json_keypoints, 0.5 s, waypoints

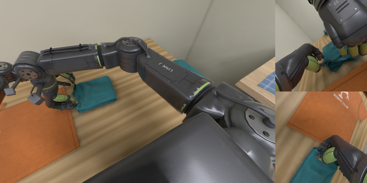R 430 116 61, -4 -51 -86, 8 85 -51, 14, tips 15 33 124, 21 61 126, 4 62 125, -13 61 121, -27 63 109. L 562 106 68, -5 -44 -89, 8 89 -45, 13, tips 15 -33 124, 21 -61 125, 4 -61 125, -12 -62 122, -28 -64 110. Base. Head -28 55. Camera 87 -32 498, 51 -27 -82, -47 -88 0
{"right": {"points": [434.8, 177.8, 163.7, 429.0, 102.0, 69.3, 431.7, 130.8, 52.0], "thumb": [15.2, 32.7, 124.1], "index": [21.3, 61.4, 125.6], "middle": [4.0, 61.5, 125.2], "ring": [-12.9, 61.4, 121.4], "little": [-27.4, 63.4, 109.0]}, "left": {"points": [568.3, 159.6, 175.0, 563.6, 121.1, 60.2, 561.0, 91.6, 75.0], "thumb": [14.8, -33.1, 124.0], "index": [21.2, -60.9, 125.2], "middle": [4.1, -61.4, 124.9], "ring": [-12.4, -61.5, 121.8], "little": [-27.6, -63.7, 109.6]}, "base": [0.0, 0.0, 0.000], "head": [-0.487, 0.959]}

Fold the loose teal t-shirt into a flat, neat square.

{"right": {"points": [433.6, 162.5, 196.4, 429.1, 104.8, 90.0, 432.0, 136.5, 78.1], "thumb": [15.4, 32.5, 124.1], "index": [21.2, 61.5, 125.7], "middle": [4.0, 61.6, 124.9], "ring": [-12.9, 61.5, 121.3], "little": [-27.3, 63.6, 109.0]}, "left": {"points": [565.8, 142.4, 201.6, 563.5, 122.6, 82.1, 560.6, 90.2, 92.4], "thumb": [14.9, -32.3, 124.0], "index": [21.2, -61.3, 125.3], "middle": [4.1, -61.6, 124.9], "ring": [-12.4, -61.8, 121.8], "little": [-27.5, -64.0, 109.6]}, "base": [0.0, 0.1, 0.000]}
